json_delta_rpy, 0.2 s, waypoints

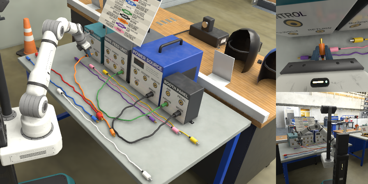R 475 580 79, 38 13 -92, 33 -94 0, 18. Base. Camera 35 -1289 1162, 33 74 -59, 93 -36 7

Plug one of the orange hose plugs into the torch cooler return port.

{"arm": {"position": {"x": 3.5, "y": 1.8, "z": -9.6}, "rotation": {"roll": 0.1, "pitch": -0.1, "yaw": 0.0}, "grip": 0.00}}
